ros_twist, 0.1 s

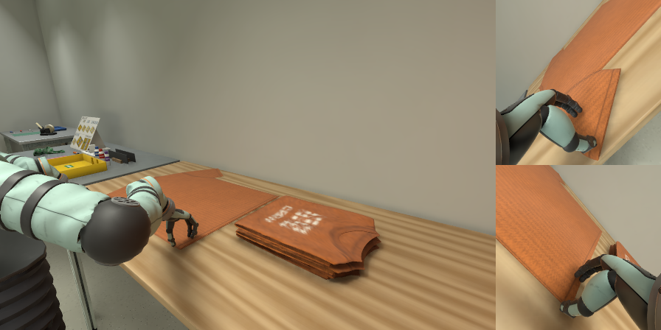R 478 -235 23, 0 0 -100, 100 1 0, 46, tips 13 11 104, 18 69 105, 4 69 105. L 365 266 24, 0 0 -100, -100 -1 0, 46, tips 12 -11 104, 18 -69 105, 4 -69 105. Base. Camera 102 -857 437, 71 65 -27, 67 -74 -4

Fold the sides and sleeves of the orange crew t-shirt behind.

right_twist: {linear: {x: 0.004, y: 0.001, z: -0.003}, angular: {x: 0.00, y: 0.00, z: 0.00}}
right_gripper: {position: 0.048}
right_thumb: {thumb_x: 0.000, thumb_y: 0.000, thumb_z: 0.000}
right_index: {index_x: 0.000, index_y: 0.000, index_z: 0.000}
right_middle: {middle_x: 0.000, middle_y: 0.000, middle_z: 0.000}
left_twist: {linear: {x: -0.004, y: 0.000, z: -0.007}, angular: {x: 0.00, y: 0.00, z: 0.00}}
left_gripper: {position: 0.049}
left_thumb: {thumb_x: 0.000, thumb_y: 0.000, thumb_z: 0.000}
left_index: {index_x: 0.000, index_y: 0.000, index_z: 0.000}
left_middle: {middle_x: 0.000, middle_y: 0.000, middle_z: 0.000}
cmd_vel: {linear: {x: 0.000, y: 0.000}, angular: {z: 0.00}}
